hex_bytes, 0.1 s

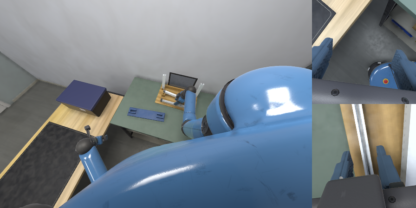R 189 849 514, -34 93 11, 32 0 95, 40. L -401 757 158, -23 91 35, 96 16 24, 94. Base. Head -26 60. Camera 1720, 0 87 50, 100 0 0

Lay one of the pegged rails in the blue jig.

7CA80C877800800800930800800800800800800000800800800800800
